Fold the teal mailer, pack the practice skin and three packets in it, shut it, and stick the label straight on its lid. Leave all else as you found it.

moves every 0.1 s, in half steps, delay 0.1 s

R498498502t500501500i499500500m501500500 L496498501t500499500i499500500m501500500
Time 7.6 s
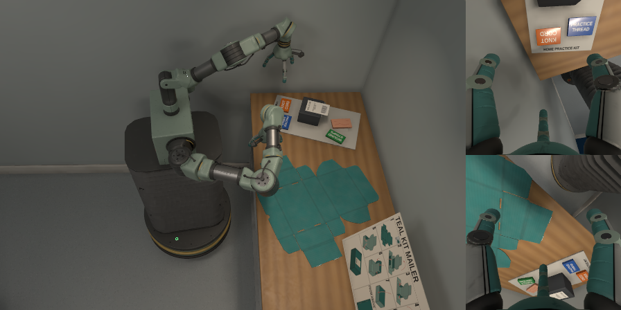C555 R537834494500600500483500599142t500418647i571541647m429541647e527794428 L557811601500600500516500401142t500582647i571459647m429459647e497755562

R498486502t500509500i492496500m508496500 L496486501t500491500i492505500m508505500
R498466502t500512500i490494500m510494500 L496468501t500488500i490506500m510506500
R496460501t500511500i491494500m509494500 L498462502t500489500i490506500m510506500
Rt500508499i491495499m509495499 L496472501t500492500i491505500m509505500
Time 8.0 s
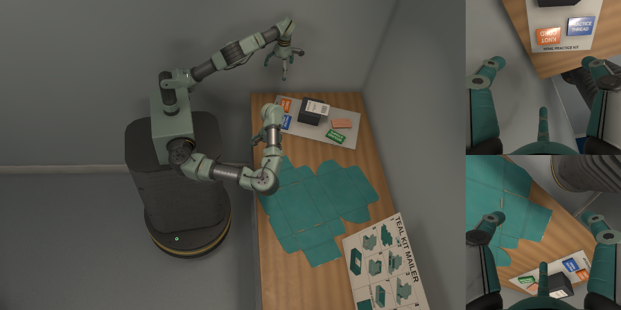C555 R537831494500600500483500599127t500428647i562536647m438536647e526793428 L557808601500600500516500401128t500572647i562464647m438464647e497754563

Rt500506500i491495500m509495500 Lt500494500i490506500m510506500
Rt500505500i491495500m509495500 Lt500495500i490506500m510506500
R500496500t500506500i490494500m510494500 L498498500t500495500i490505500m510505500
Rt500507500i490494500m510494500 Lt500493500i490506500m510506500
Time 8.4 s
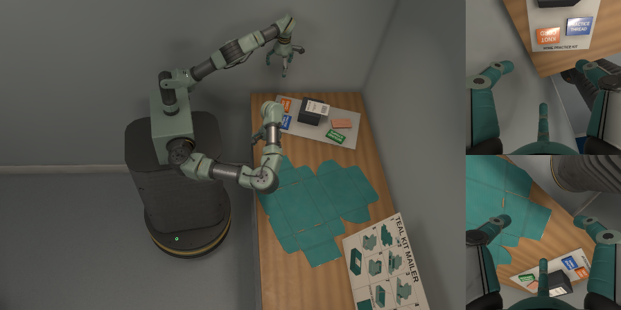C555 R536829494500600500483500599107t500436647i552530647m448530647e526791428 L557806601500600500516500401106t500564647i551470647m449470647e496753564

Rt500508500i490494500m510494500 Lt500492500i490506500m510506500
Rt500508500i490494500m510494500 Lt500492500i490506500m510506500
Rt500508500i490494500m510494500 Lt500492500i490506500m510506500
R496496501t500508500i490494500m510494500 L496496501t500491500i490506500m510506500
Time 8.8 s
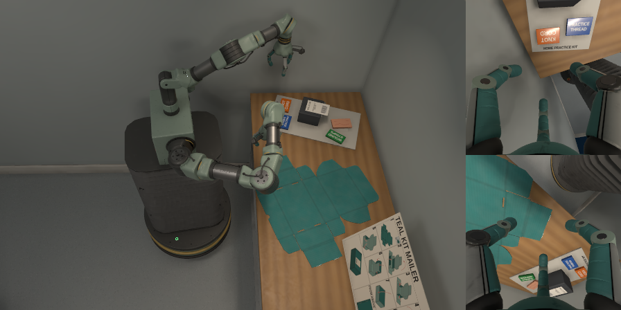C555 R537829494500600500483500599082t500445647i540523647m460523647e526790428 L557806601500600500516500401082t500555647i540477647m460477647e496753564

Rt500508500i489494500m511494500 L494496501t500491500i489506500m511506500
Rt500511500i489494500m511494500 Lt500489500i489506500m511506500
Rt500512500i489494500m511494500 Lt500488500i489506500m511506500
Rt500512500i489494500m511494500 Lt500488500i489506500m511506500
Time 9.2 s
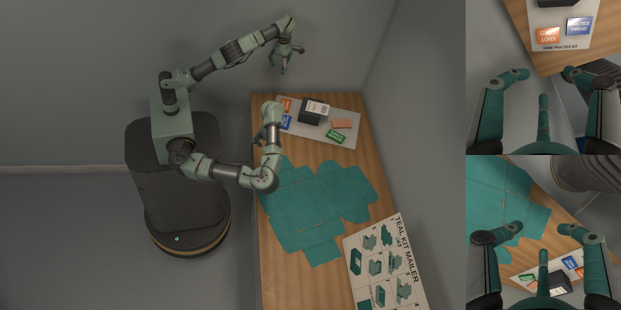C555 R536829494500600500483500599056t500457647i528516647m472516647e526790428 L556806601500600500516500401056t500543647i528484647m472484647e496753564

Rt500512500i489493500m511493500 Lt500487500i489507500m511507500
Rt500512500i489493500m511493500 Lt500487499i489507499m511507499
Rt500513500i495497500m505497500 Lt500487499i494503499m506503499
Rt500513499i495497499m505497499 Lt500487500i495503500m505503500
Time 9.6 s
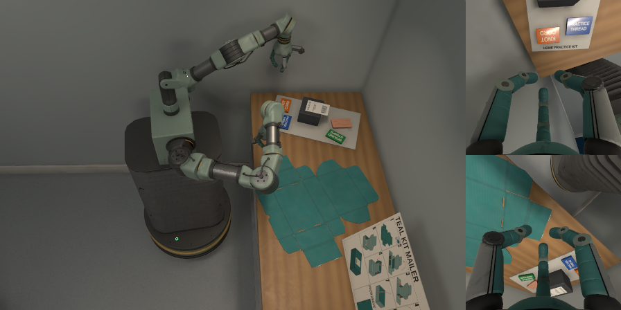C555 R536829494500600500483500599027t500472647i516509647m484509647e526790428 L556806601500600500516500401026t500527647i515491647m485491647e496753564

Rt500513499 Lt500488500
R498490502t500505497i489494495m511494495e502494502 L498490502t500495498i490506496m510506496e505500507
R498476502t500501500i498499500m502499500e502480502 L498478502t500498500i499501500m501501500e505486507
R498458502t500503499i495497498m505497498e502462502 L496460501t500499500e505468507
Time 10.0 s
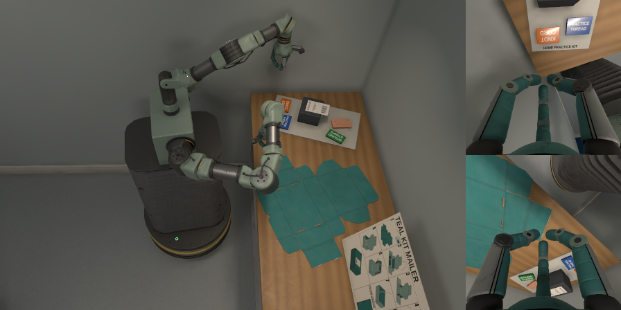C555 R537828494500600500483500599009t500484645i509505645m491505645e526790428 L556805601500600500516500401008t500515646i509495645m491495645e496753564

R496442501t500513495i487493492m513493492e500448502 L496444501t500498501e505456509
R496434501t500502501i503502501m497502501e499442504 L496434501e504452511
R496438501t500502499i496498498m504498498e499444504 L496436499i501499500m499499500e507454509
R498444502t500496503i506504503m494504503e502448502 L498444500e507456507
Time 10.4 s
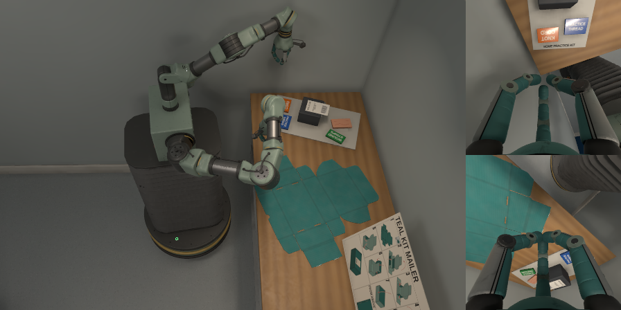C555 R536819494500600500483500599002t500489644i507504644m493504644e526782428 L556796601500600500516500401011t500514646i512494647m488494647e496746564

R498446502e502450502 L498448502e507454505
R498444500e502448502 L498446502e507452505
R498442500e502446502 L496442501e505450505
R496446501e502448502 L496444499e505452505
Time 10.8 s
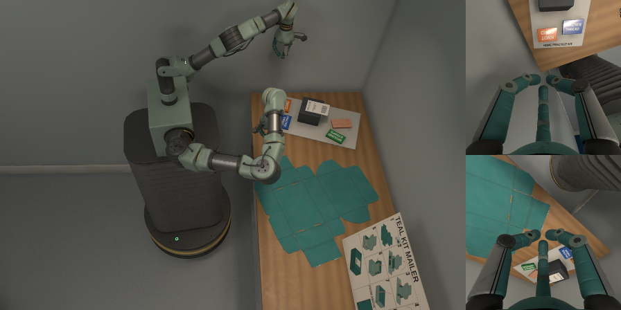C555 R537810494500600500483500599010t500486646i511506646m489506646e526773428 L556787601500600500516500401012t500514646i512493647m488493647e496737564

R496454501e502456500 L496454499e508454503
R496470501e504470501 L496472501e508470501
hold
hold
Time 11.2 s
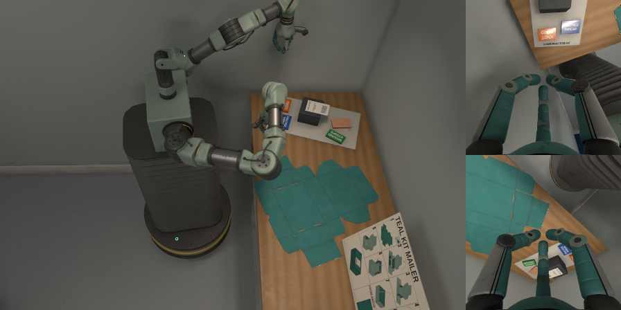C555 R536803494500600500483500599011t500486647i512506646m488506646e526765428 L556780601500600500517500401012t500514646i512493647m488493647e496728564

hold
hold
hold
B500499500
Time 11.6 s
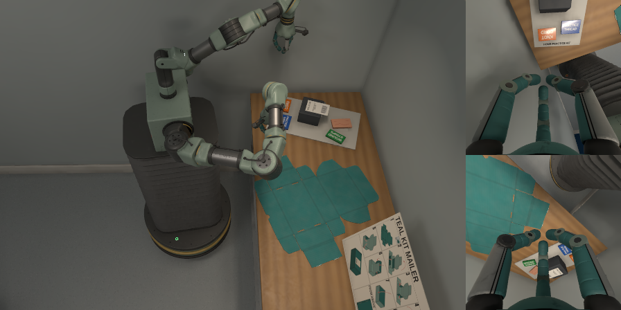C555 R536803494500600500483500599011t500486647i512506646m488506646e526765428 L556780601500600500516500401012t500514646i512493647m488493647e496727564

B499495501
B497489503
B495481505
B493473506
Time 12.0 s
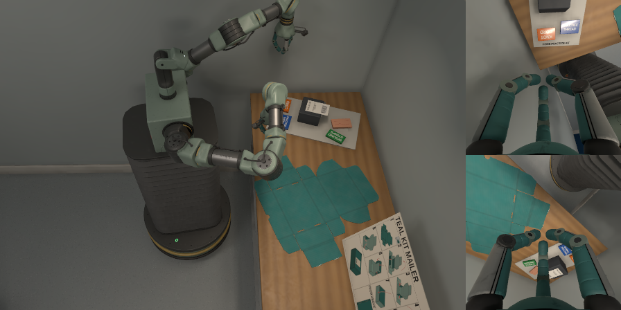C555 R536803493500600500483500599011t500486647i512506646m488506646e526764426 L555781600500600500517500401012t500514646i512493647m488493647e496727562

B492466507
L498494489 B490460509
B489454510
B488449512
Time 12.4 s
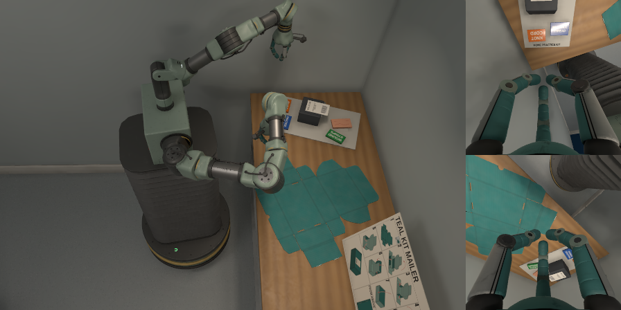C555 R536803479500600500480500598011t500486647i512506646m488506646e527764414 L552780586500600500519500402012t500514646i512493647m488493647e494727548

B487445513
B485441513
B485438514
B485436515
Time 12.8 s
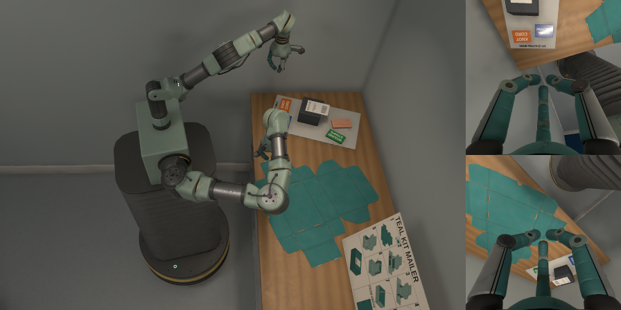C555 R535803458500600500477500597011t500486647i512506646m488506646e529764394 L548780566500600500523500403012t500514646i512493647m488493647e491727527

B484435515
B484435514
B485435514
R498498502 B485436515
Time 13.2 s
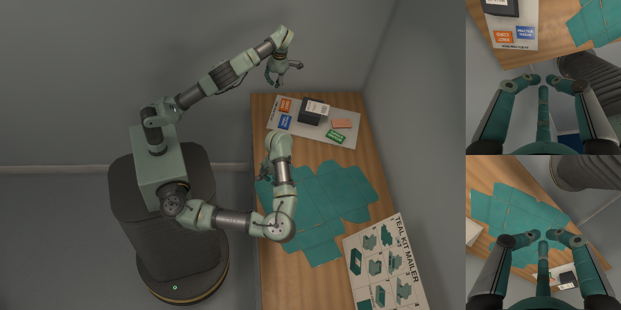C555 R536803433500600500472500596011t500486647i512506646m488506646e533764370 L544780542500600500527500404012t500514646i512493647m488493647e488728501

B485438514
B486442513
B487446512
B488450512
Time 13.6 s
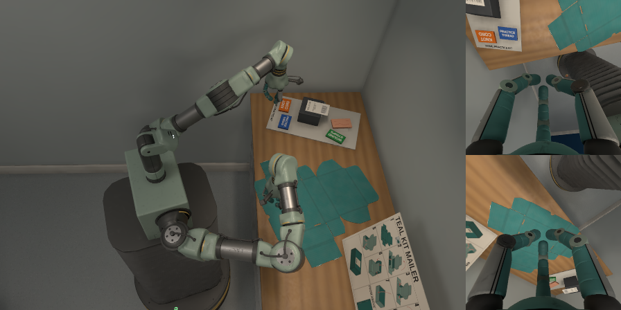C555 R538803411500600500468500595011t500486647i512506646m488506646e537764347 L541780519500600500532500405012t500514646i512493647m488493647e488728476

B489455511
B490462509
B492468507
B494475505
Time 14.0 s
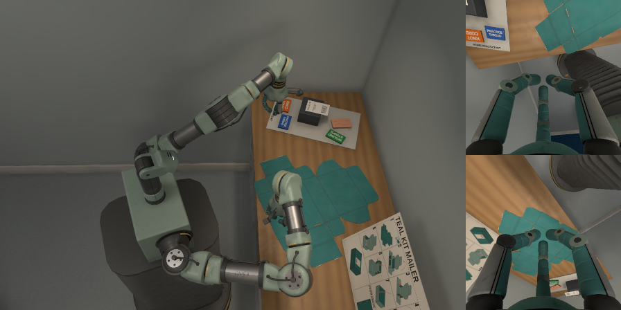C555 R540803395500600500465500594011t500486647i512506646m488506646e541764330 L539780504500600500534500406012t500514646i512493647m488493647e487728458

B496482504
B497489503
hold
hold
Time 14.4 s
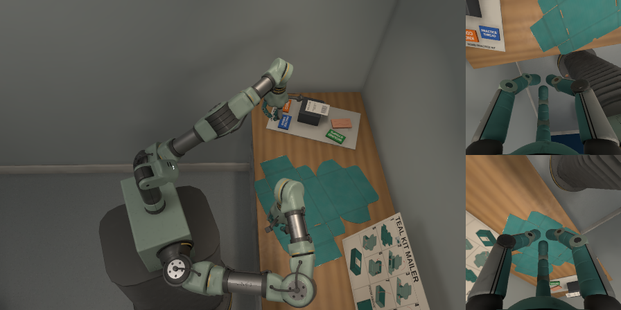C555 R540803389500600500464500593011t500486647i512506646m488506646e543764323 L539780498500600500535500406012t500514646i512493647m488493647e487728450

hold
hold
hold
hold
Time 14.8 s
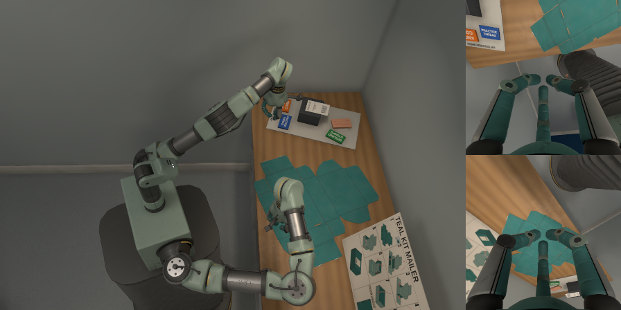C555 R540803390500600500464500593011t500486647i512506646m488506646e543764323 L539780499500600500535500406012t500514646i512493647m488493647e487728450

L496498499
L493500503500498500500
L493504505498494500500
L491506505498490500500
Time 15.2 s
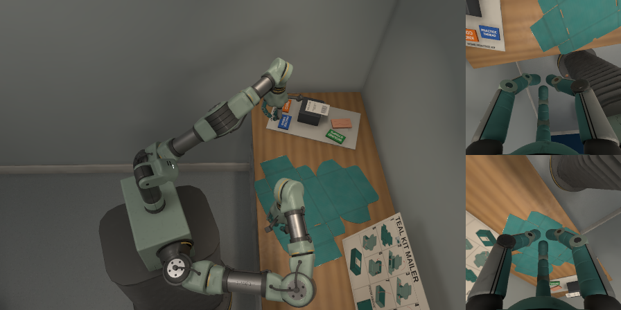C555 R540803390500600500464500593011t500486647i512506646m488506646e543764323 L539780498500600500536500407012t500514646i512493647m488493647e487727450

L491508505496486501500
L489510506496482501500
L487514506496478501500
L483516507496474501500
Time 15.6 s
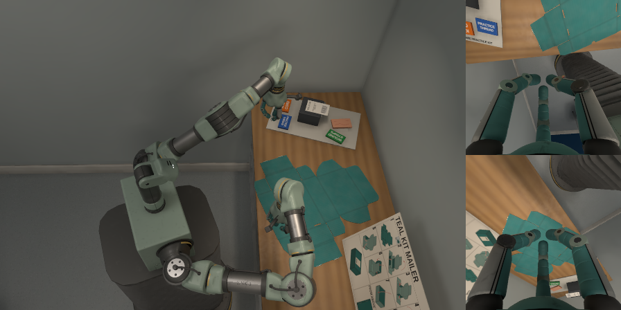C555 R540803390500600500464500593011t500486647i512506646m488506646e543764323 L538782499499600498544499410012t500514646i512493647m488493647e488728450

L482518509493470503500
L480520511493464503500
L480522513491460503500
L478524513491456503500
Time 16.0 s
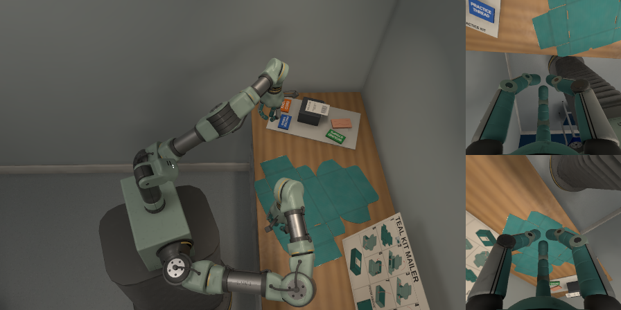C555 R540803390500600500464500593011t500486647i512506646m488506646e543764323 L535785501498600494559496420012t500514646i512493647m488493647e489729451

L475526514491452503500e519526509
L473526516491448505500
L473526516491442505500
L473526518491438505500
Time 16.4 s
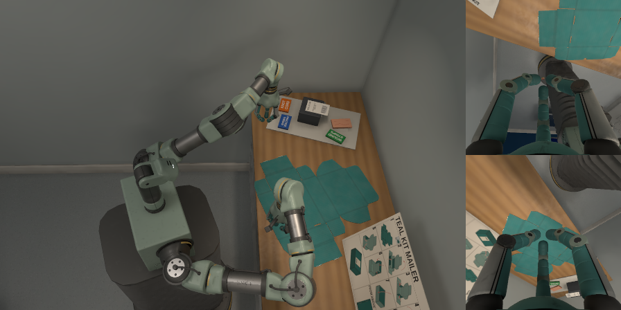C555 R540803390500600500464500593011t500486647i512506646m488506646e543764323 L532790503499599489580494440012t500514646i512493647m488493647e491732452

L471526520493434503500
L471526520493430503500
L470524522491426503500
L470522524491424503500
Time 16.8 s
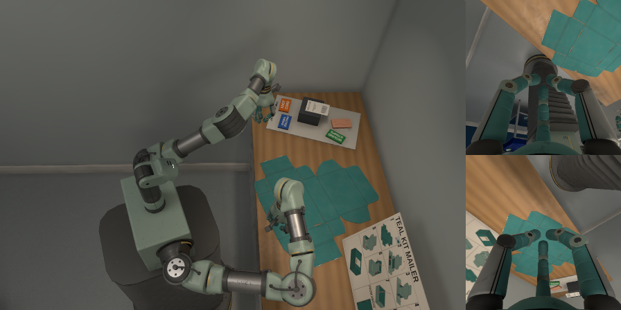C555 R540803390500600500464500593011t500486647i512506646m488506646e543764323 L528795506502599484597494475012t500514646i512493647m488493647e493735452

L470520526492420501500
L469518528492416501500e521538509
L469516530492412499500
L471512532492410499500
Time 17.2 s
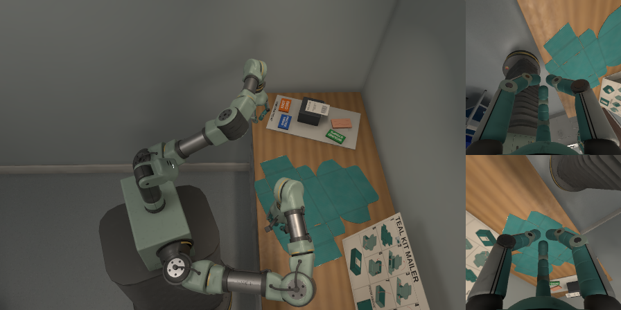C555 R540803390500600500464500593011t500486647i512506646m488506646e543764323 L523798510509598482597495522012t500514646i512493647m488493647e495739454

L471508532493408495500
L470504536495406493500
L472498538495402491500
L471494540494402489500
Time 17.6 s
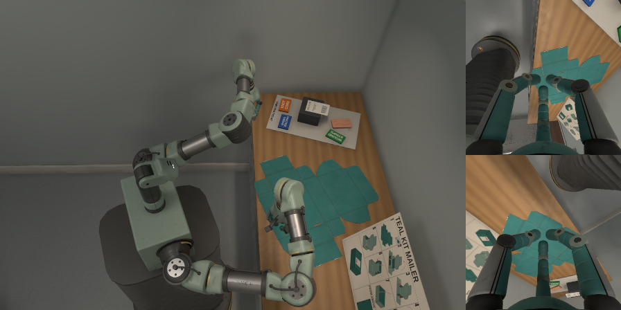C555 R540803390500600500464500593011t500486647i512506646m488506646e543765323 L519800516521597486572494570012t500514646i512493647m488493647e498745454

L473488540495400483500
L473480542495400479500
L473472542496400475500
L473464540495400469500
